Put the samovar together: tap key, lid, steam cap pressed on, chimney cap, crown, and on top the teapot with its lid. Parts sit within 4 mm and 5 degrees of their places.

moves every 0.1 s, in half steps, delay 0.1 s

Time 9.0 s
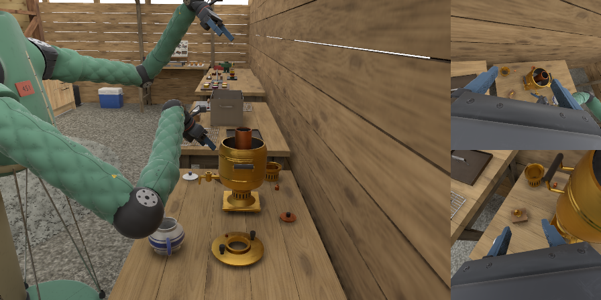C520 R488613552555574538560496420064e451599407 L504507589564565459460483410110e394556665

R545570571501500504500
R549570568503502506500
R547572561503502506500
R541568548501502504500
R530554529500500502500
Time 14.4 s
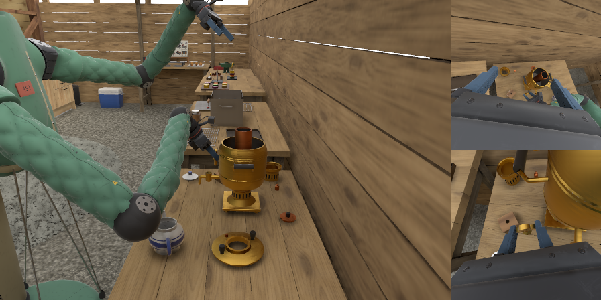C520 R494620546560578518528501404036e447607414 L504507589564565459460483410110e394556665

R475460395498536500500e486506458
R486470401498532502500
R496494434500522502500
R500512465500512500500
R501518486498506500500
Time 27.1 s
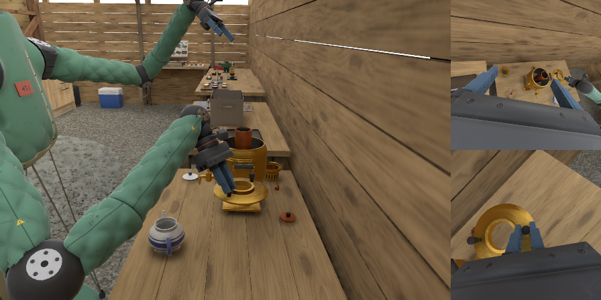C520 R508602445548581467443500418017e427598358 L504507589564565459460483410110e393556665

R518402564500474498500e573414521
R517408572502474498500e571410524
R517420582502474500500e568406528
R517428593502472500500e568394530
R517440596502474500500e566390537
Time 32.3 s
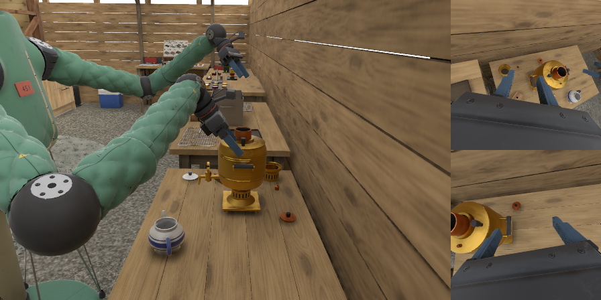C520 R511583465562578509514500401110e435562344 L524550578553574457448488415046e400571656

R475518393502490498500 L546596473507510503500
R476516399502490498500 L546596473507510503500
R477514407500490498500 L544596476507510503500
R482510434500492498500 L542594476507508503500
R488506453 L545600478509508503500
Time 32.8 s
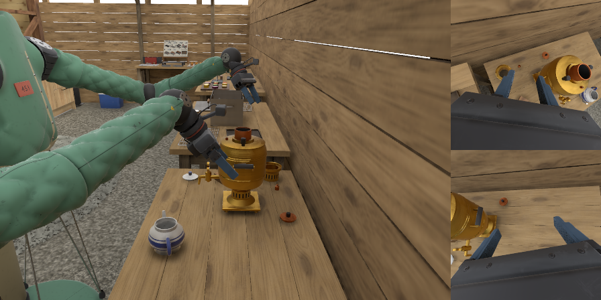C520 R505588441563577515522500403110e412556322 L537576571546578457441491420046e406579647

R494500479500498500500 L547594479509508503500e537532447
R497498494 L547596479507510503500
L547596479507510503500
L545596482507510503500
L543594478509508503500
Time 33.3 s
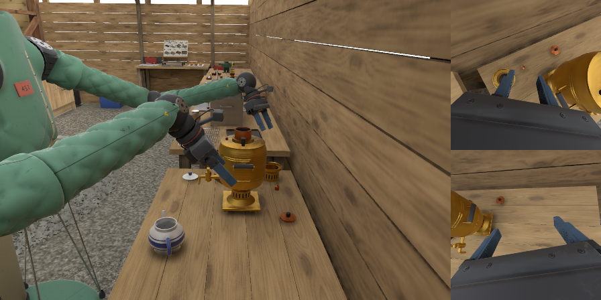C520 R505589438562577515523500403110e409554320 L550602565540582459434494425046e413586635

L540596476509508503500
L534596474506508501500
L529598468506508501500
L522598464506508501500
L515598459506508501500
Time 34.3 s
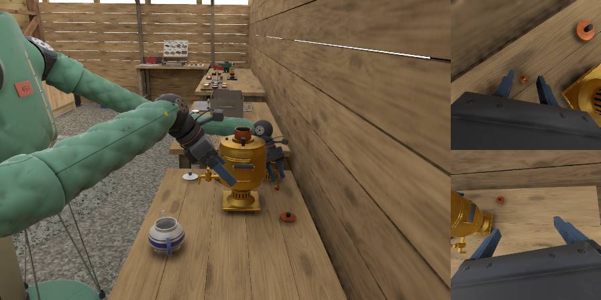C520 R505588438562577515523500403110e409555320 L560648550532587463425500434046e422597613

L498510500
hold
L498498498
hold
hold
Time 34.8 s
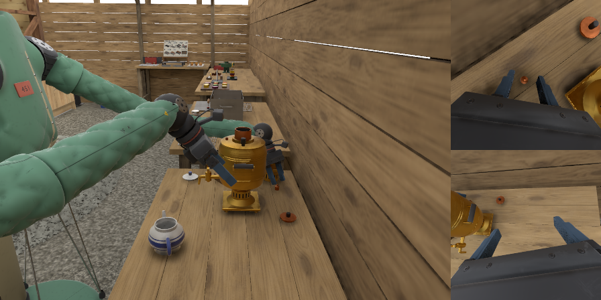C520 R505588438562577515523500403110e409555320 L560650549532587463425500434046e422598613

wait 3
R497496505 L496494503
hold
L496494503
hold
hold
L498516500
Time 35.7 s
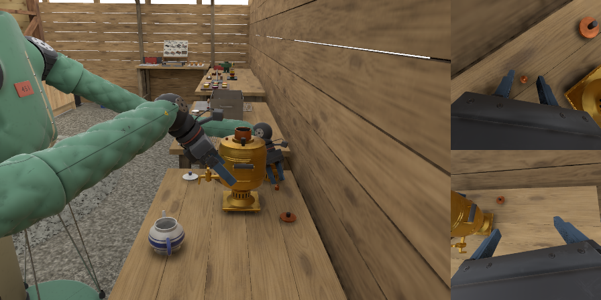C520 R504588438562577515523500403110e409555320 L560649550532587463425500434046e422598613

L500534500
L500538498
R498496502 L500524500
L496512503
L496502503
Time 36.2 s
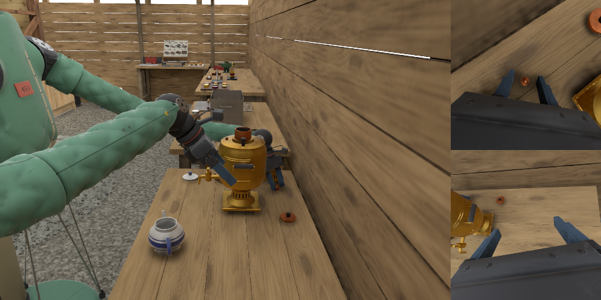C520 R505588438562577515523500403110e409555320 L560657549532587463425500434046e422600611

hold
L498496500500500500460
L498496502500500500460
L498498502500500500460
L498498502500500500475
hold
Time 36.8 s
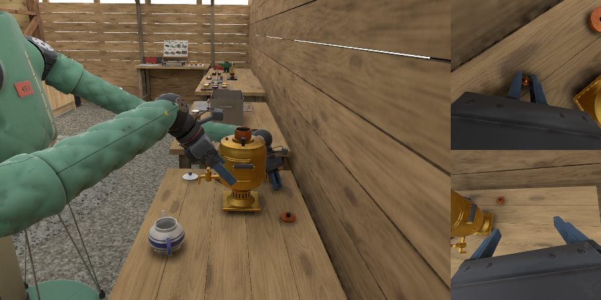C520 R504588438562577515523500403110e409555320 L560657549532587463425500434017e422600611

hold
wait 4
L499476504
L499450508500496500500
L502422522500490500500
L500406533500486500500
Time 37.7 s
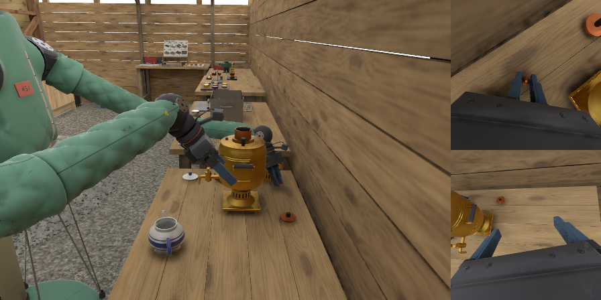C520 R505588438562577515523500403110e409555320 L560651551533587464426500432017e422598613

L495394540500484500500
L484394537498482500500e497476529
L471392530500480500500
L456394518500480500500
L444398506500480500500
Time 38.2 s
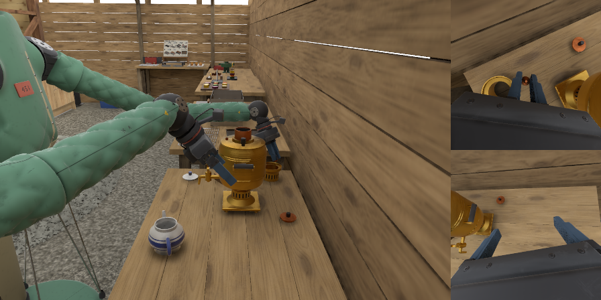C520 R504588438562577515523500403110e409555320 L556625559538587470438500421017e420591624

L435408498498480500500
L427414489498478500500
L422422484500478500500
L417424476500476502500
L413432471500478502500e490500510
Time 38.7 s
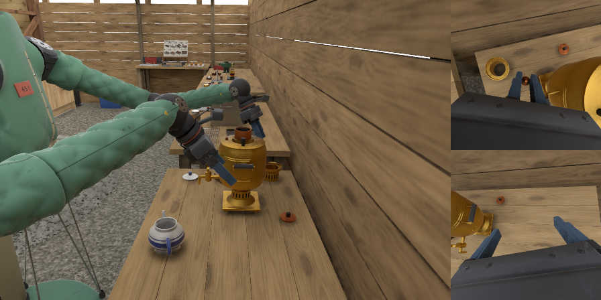C520 R504588438562577515523500403110e409555320 L539602557544587478455500411017e413587636

L412440463500478502500
L410448453500478500500
L414454442498478500500
L419462433498478500500
L431468421500478502500
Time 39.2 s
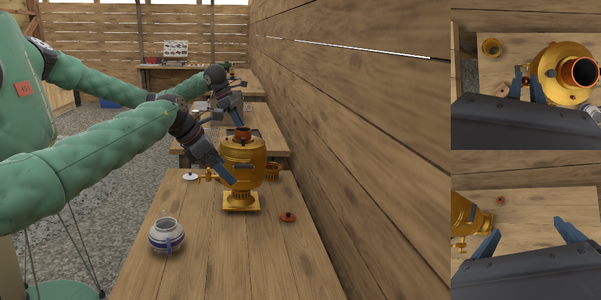C520 R504588438562577515523500403110e409555320 L515587544548587488476499403017e410587637

L443472411500478502500
L465482407500478502500
L480494412500480500500e553500434
L491506439500486500500e540482462
L497514472e520484486
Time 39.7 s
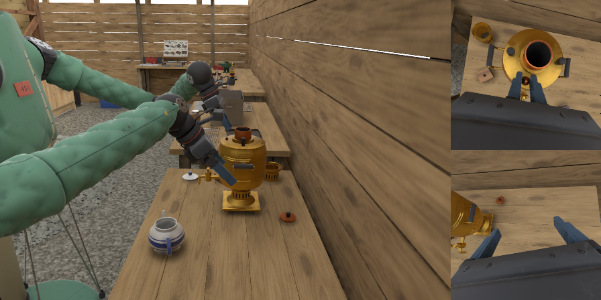C520 R505588438562577515523500403110e409555320 L506585522549587497494500400017e422587624

L499514492498498500500e507498493
L497508496
hold
hold
hold
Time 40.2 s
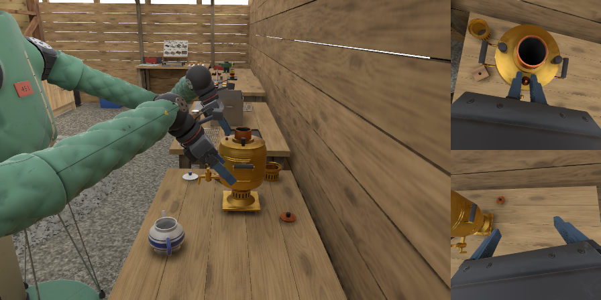C520 R504588439562577515523500403110e409555320 L506587520549587497495499400017e422587624

L498496500500498500500
hold
hold
L498506502
L498512500
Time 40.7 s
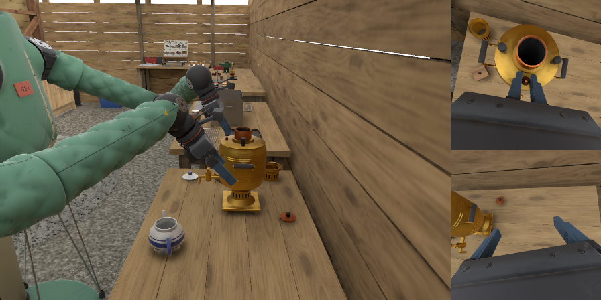C520 R504588438562577515523500403110e409555320 L507587520549587498496500400017e423587623

L498518500
L496516501
L496510503
L498502502
hold
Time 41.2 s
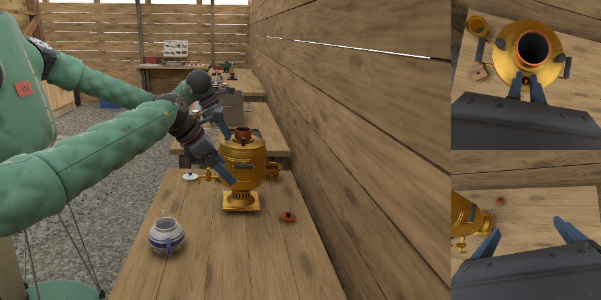C520 R504588438562577515523500403110e409555320 L506591520549587497496500400017e421588624

hold
L498500500500500500510
L498500500500500500508
hold
L498498502
L496490501
L496480501
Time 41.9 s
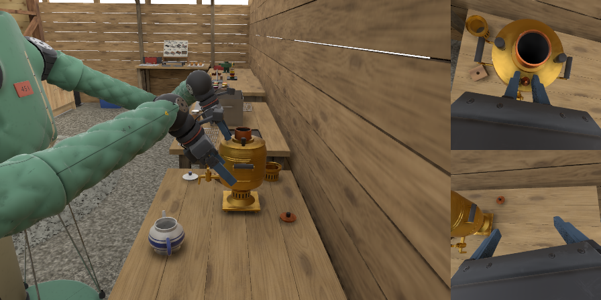C520 R505588438562577515523500403110e409555320 L507591520548587498496500400025e421588623

L498474498
L498476500
L498484500
L496490503
hold
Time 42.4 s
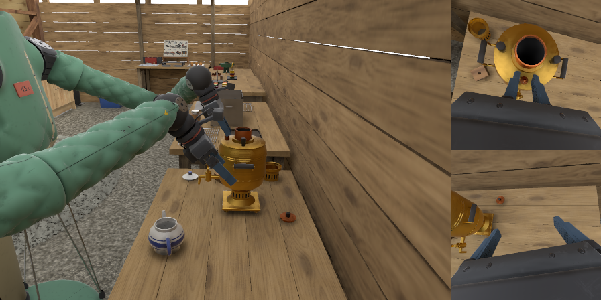C520 R504588438562577515523500403110e409555320 L506587520548587498496500400025e423586623

hold
L498498502500500500475
hold
hold
hold
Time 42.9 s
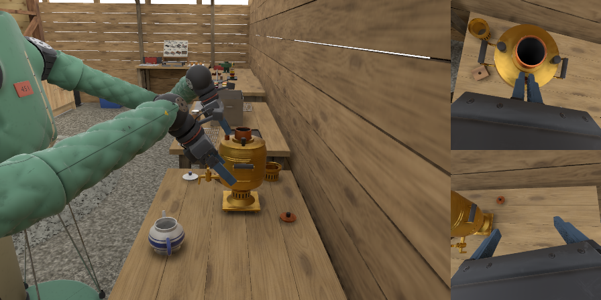C520 R504588438562577515523500403110e409555320 L506587520548587498496500400006e423586623

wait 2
L498502500
L498510500
L496518501
L498526502
L498530502
L498534500
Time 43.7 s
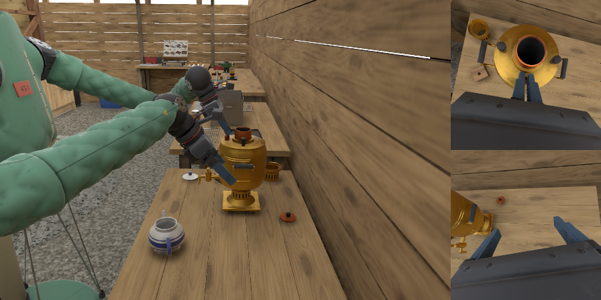C520 R504588438563577515523500403110e409555320 L506587520550587497496499400006e422587623

L498536500
hold
L498536500
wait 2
L498528500
L498520500
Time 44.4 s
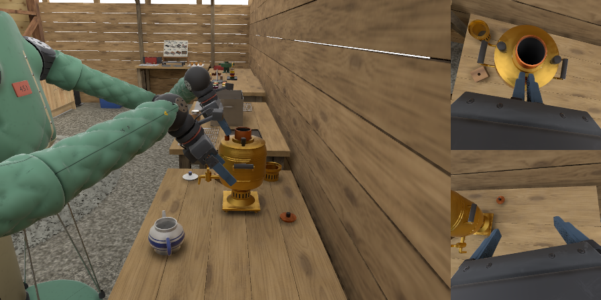C520 R504588438562577515523500403110e410555321 L506587520551586497496500400006e422587623

L498510500
L498502500
L498496500
L498490500
L498488500
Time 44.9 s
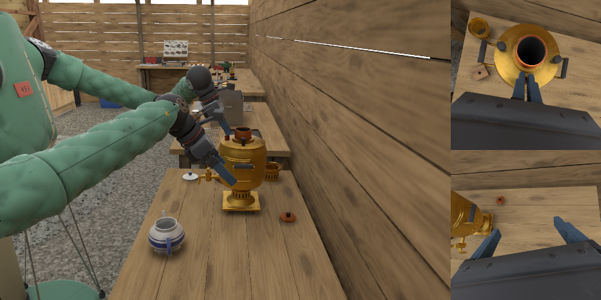C520 R505588438562577515523500403110e409555320 L506587520548588498496500400006e423587623

hold
hold
hold
hold
L496500503
L496506503500500498519
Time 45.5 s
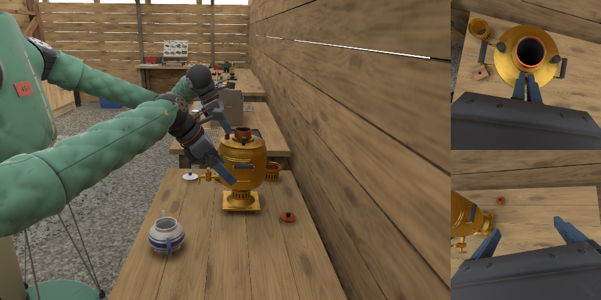C520 R504588438562577515523500403110e409555320 L506586520548588498496500400006e423586623

hold
hold
hold
hold
hold
hold
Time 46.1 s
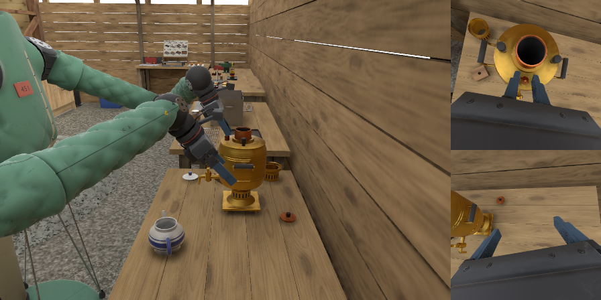C520 R504588438562577515523500403110e409555320 L506587520549587498496500400025e423587623

R513508516500496500460 L488480502
R532520531500490502460 L479464508
R555536547499486504460 L484460537499500496500
R571546558499484504460 L499472571499500494500
R577552566497484505474 L513492595501500494500
